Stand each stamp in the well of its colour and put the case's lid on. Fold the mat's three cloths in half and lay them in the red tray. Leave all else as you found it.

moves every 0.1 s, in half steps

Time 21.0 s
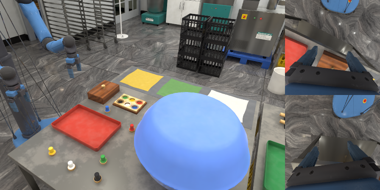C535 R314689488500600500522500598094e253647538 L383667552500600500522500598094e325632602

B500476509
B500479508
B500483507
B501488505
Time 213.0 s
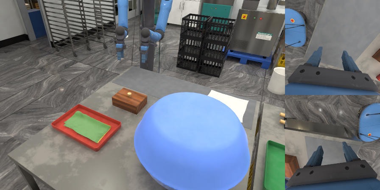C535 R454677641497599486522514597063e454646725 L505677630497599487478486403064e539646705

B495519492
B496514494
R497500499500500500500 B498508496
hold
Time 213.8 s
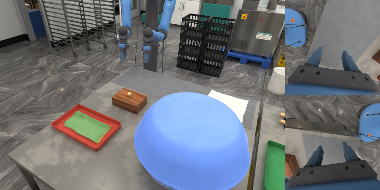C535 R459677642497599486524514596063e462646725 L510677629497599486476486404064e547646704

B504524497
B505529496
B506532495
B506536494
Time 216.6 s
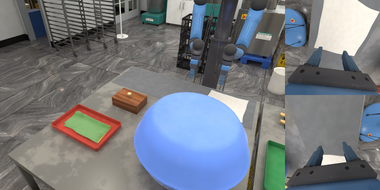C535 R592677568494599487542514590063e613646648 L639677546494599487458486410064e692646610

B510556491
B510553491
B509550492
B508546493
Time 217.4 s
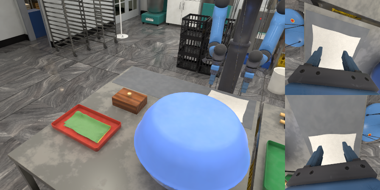C535 R624677545494599488546514588063e645646626 L670677521494599488454486412064e723646585

B504524496
B504520497
B503515498
B502510498
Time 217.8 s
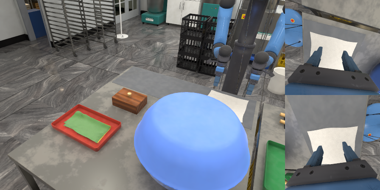C535 R629677540494599488547514587063e652646621 L675677516493599488453486413064e729646579

B501506499
hold
hold
hold
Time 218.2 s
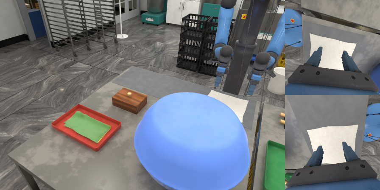C535 R630677540494599488547514587063e653646620 L676677515494599488453486413064e730646578

hold
hold
hold
R494520497504502499500 L493520496504502499500
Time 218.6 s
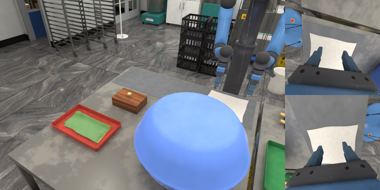C535 R630677540494599488547514587063e653646620 L676677515494599488453486413064e730646578

R486542494507502496500 L482542490507502496500
R476564489510504493500 L472562482510504493500
R471578486513506493500 L467576479513506493500
R474584486511506495500 L471584481511506495500
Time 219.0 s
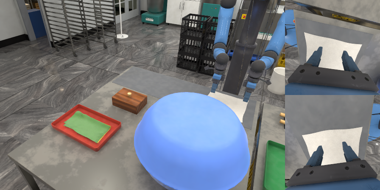C535 R626691538498600496550505586063e650643616 L671690512498600496450495414064e725641573

R480582491509504495500 L479582484509504495500
R492564497 L489564491
R500542500500500500500 L496544498
R501528501 L500530503
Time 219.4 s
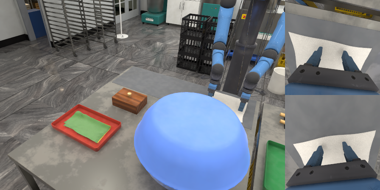C535 R623706536500600500552500586063e648640612 L668706509501600500448501414064e721636568

R501518501 L501518501
R500514500 L500514500
R500512500 L500512500
R500508500 L500508500
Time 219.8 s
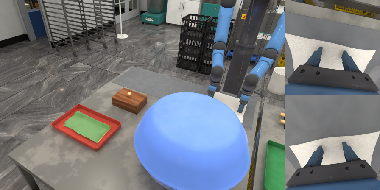C535 R623708536500600500552500586063e648640612 L668708509500600500448500414064e720636568

hold
hold
R500508500500500500493 L500508500500500500490
L500508500500500500490
L500508500501500501490
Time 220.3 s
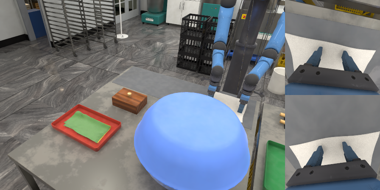C535 R623708536500600500552500586063e648640611 L668708509500600499448500414064e720636568

hold
R499508499 L499508499500500500503
hold
R499508499500500500493 L499508499500500500496
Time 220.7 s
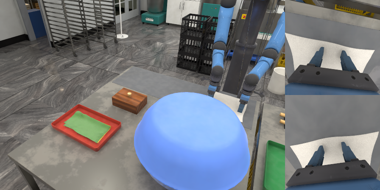C535 R623708537500600500552500586057e648640611 L668708510500600500448500414055e720636568

hold
hold
hold
L500508500
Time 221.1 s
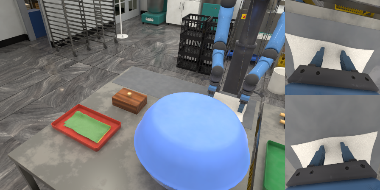C535 R623708536499600500552500586051e648640611 L668708509500600500448500414052e720636568

hold
R499508499500500500494 L500508500500500500493
hold
hold
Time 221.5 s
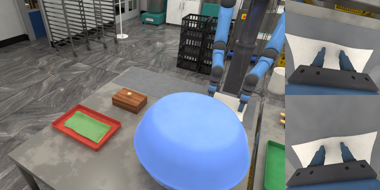C535 R623708536499600500552500586046e648640611 L668708510500600499448500414045e720636568

hold
R500508500499500499493 L499508499501500501493
hold
hold
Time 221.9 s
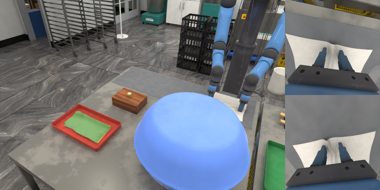C535 R623708536500600500552500585039e648640612 L668708509500600500448500414039e720636568

R499508499
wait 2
R499502499 L499502499
hold
R499502499500500500500 L499502499500500500503
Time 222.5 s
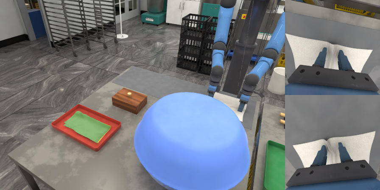C535 R623708536500600500552500585039e648640612 L667708509500600500448500414038e720636568

R499502499
hold
hold
R499504499 L499504499
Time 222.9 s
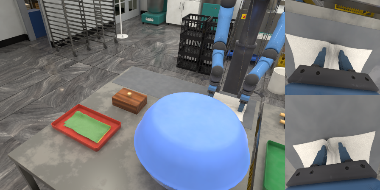C535 R623708536500600500552500585039e648640612 L667708509500600500448500414041e720636568

R499508499500500500494 L499508499500500500490
R499510499 L499510499500500500490
R499510499500500500492 L499510499500500500490
hold
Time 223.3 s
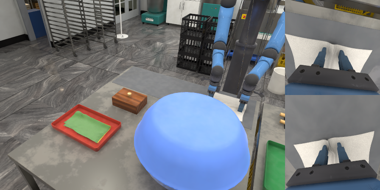C535 R623708536500600500552500585032e648640611 L667708509500600499448500414041e720635567

hold
hold
R499510499500500500495 L500510500501500501495
hold
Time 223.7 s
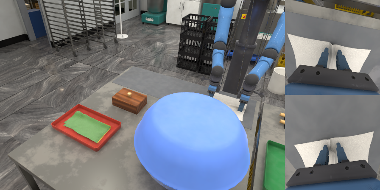C535 R623708536500600500552500585028e648640611 L667708509500600500448499414028e720636567

L501510499500500500497
hold
R499510499500500500490 L499510499501500499495
R499510499500500500490
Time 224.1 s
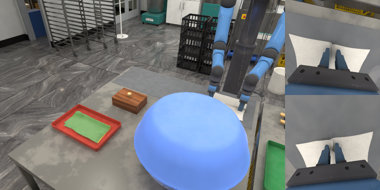C535 R623708536499600500552500585019e648640611 L667708509500600500448500414021e720635567

L499510499500500500497
L500510500500500500490
hold
L501510499501500501509
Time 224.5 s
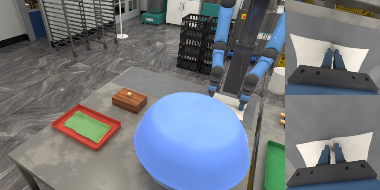C535 R623708536499600500552500585019e648640611 L667708509500600499449500414012e720636567

R500510500500500500503
hold
R500510500501500499497
hold
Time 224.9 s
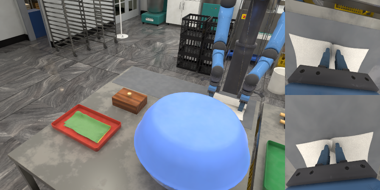C535 R623708536500600500552500585021e648640611 L667708509499600499449499414021e720636567

hold
R499502499 L499502499
hold
L499502499500500500500
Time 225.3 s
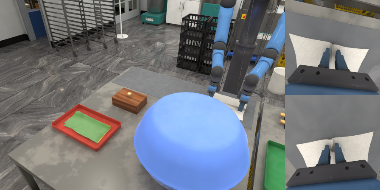C535 R623708536500600500552500585019e648640611 L667708509500600500449500414021e720636567

hold
hold
R500504500 L501506499500500500497
R500508500500500500509 L501508499500500500507
hold
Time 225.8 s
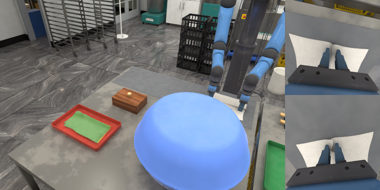C535 R623708536500600500552500585019e648639611 L667708509500600500449499414021e720635567

hold
L500508500
R500508500501500499509 L500508500500500500508
hold
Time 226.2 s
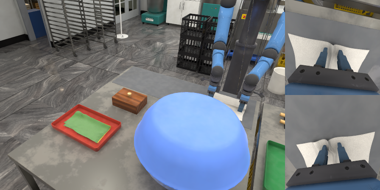C535 R623708535500600500552500585035e647639611 L667708508499600499449499414035e720635567

R501508501500500500509 L503508503501500499508
hold
R501508501501500499509 L503508503501500501509
hold
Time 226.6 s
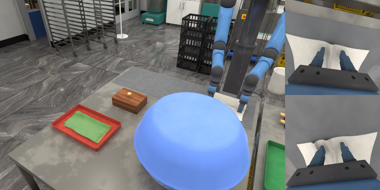C535 R623708535500600500552500585051e647639610 L667708508499600499448499414051e720635567

R501508504500500500508 L504508504501500499509
hold
R501508504501500499507 L503508503500500500506
hold
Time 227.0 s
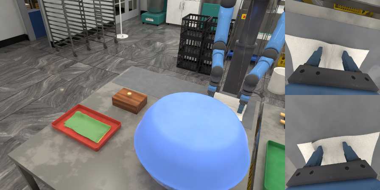C535 R623708535500600500552500585065e647639610 L667708508499600499448499414065e720635567

hold
hold
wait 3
R501502504 L503502506
R501496504 L503496506
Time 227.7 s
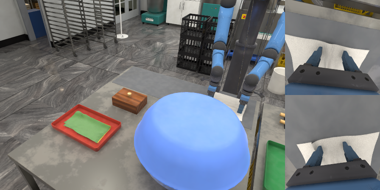C535 R623708535500600500552500585066e648639611 L667708508499600499448499414065e720636567

R503486503 L503486503
R501478501 L500478500
R500484500 L500484500
R500494500
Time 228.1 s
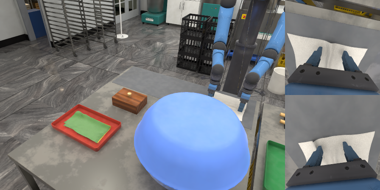C535 R623705536500600500552500585066e648640611 L667705509499600499448499414065e721636568

hold
L500500500
hold
hold
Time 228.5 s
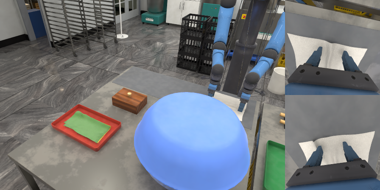C535 R623705536500600500552500585066e648640611 L667705509499600499448499414065e721636568

R520502489500496500492 L503502509501496499492
R536504480500492500490 L505504514501494499490
R527504485 L504504510
R507506496500498500500 L503506503500498500500
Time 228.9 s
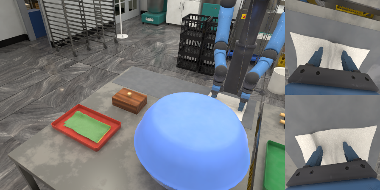C535 R628706533500600501549500587066e649639609 L668706510500600500451500413060e721637569

R500508500 L501510501
R499512501 L499514501
R500514500 L499514501
R500512500 L500510500
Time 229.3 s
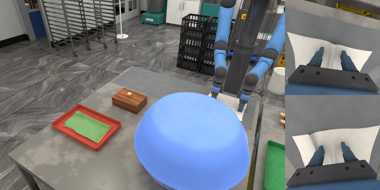C535 R628708533500600500549500587055e649638609 L668708511500600500451500413056e721637569

R501508501 L501508501
R501510501500500500500
L500510500
R501510501500500500494 L500510500500500500494
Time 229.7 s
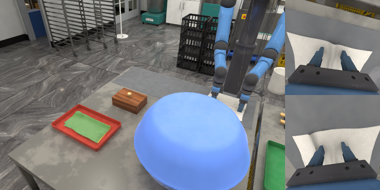C535 R628708533500600500549500587055e649638609 L668708511500600500451500413056e721637569

hold
L501510501501500501493
L501510501501500501504
R500510500500500500490 L501510499500500500500
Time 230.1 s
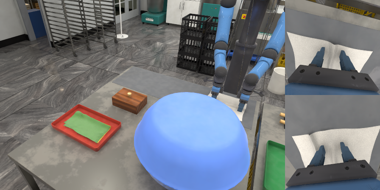C535 R628708533500600500549500587050e649638609 L668708511500600500451500413049e721637569

hold
R499510499500500500509
hold
hold
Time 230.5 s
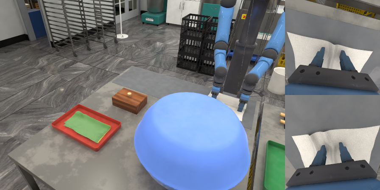C535 R628708533500600500549500587042e649638609 L668708511500600500451500413049e721637569

hold
R500510503501500499493 L501510499500500500495
hold
hold
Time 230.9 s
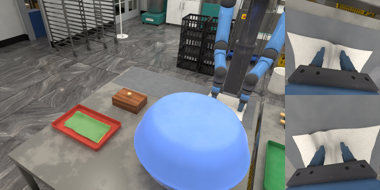C535 R628708533500600500549500587051e649638609 L668708511500600500451500413049e721637569

R500510503501500501504
hold
R500510500
hold
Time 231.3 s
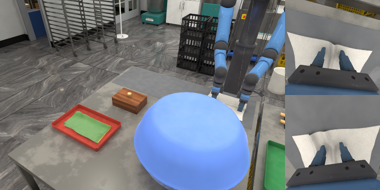C535 R628708533500600500549500587045e649638609 L668708511500600500451500413045e721637569

R500510500500500500495 L501510499500500500493
hold
hold
hold
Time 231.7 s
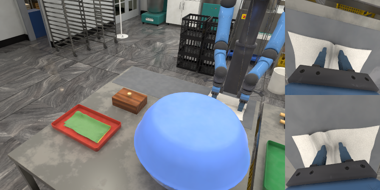C535 R628708533500600500549500587041e649638609 L668708511500600499451500413039e721637569

hold
hold
R499510499500500500493 L499510499501500501495
hold
L500510497500500500500
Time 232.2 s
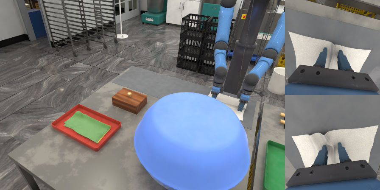C535 R628708533500600500549500587035e649638609 L668708511500600500451500413035e721637569

hold
R499510499500500500495 L501510499500500500494
hold
hold
hold
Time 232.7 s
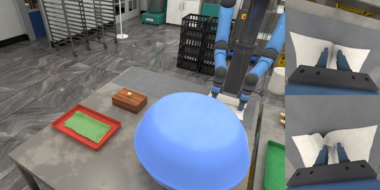C535 R628708533500600500549500587031e649638609 L668708511500600499451499413030e721637569

R499512499500500500493 L499510499500500500494
hold
L500512497
hold
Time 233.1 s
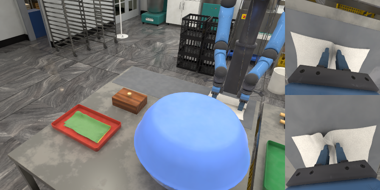C535 R628708533500600500549500587025e649638609 L668708511500600499451499413025e721637569

R499512499501500499495 L500512497503500500494
hold
L501512499500500500500
hold
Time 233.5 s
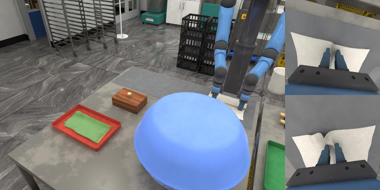C535 R628708533500600500549500587020e649638608 L668708511500600500451500413019e721637569

hold
hold
R499502496 L499502496
hold
hold
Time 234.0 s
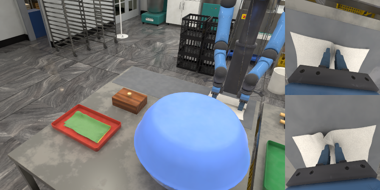C535 R628708532500600500549500587020e649638608 L667708510500600500451500413019e721637569

L500504500500500500503
L500504500500500500503
L500502500500500500503
L500502500500500500503
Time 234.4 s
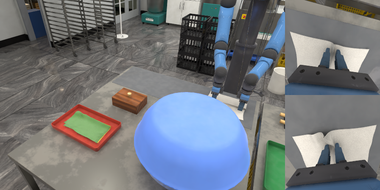C535 R628708532500600500549500587020e649638608 L667708510500600500452500413022e721637569

R500504500500500500490 L500504500500500500490
R500506500500500500490 L500506500
R500508500500500500490 L500508500500500500490
L500508500500500500494
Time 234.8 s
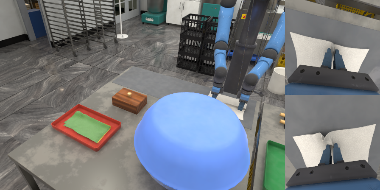C535 R628708532500600500549500587012e649638608 L667708510500600499452500413012e720637569

R499506501500500500495 L500506500500500500494
R500506500501500499495
L500506497500500500495
R499506499500500500500
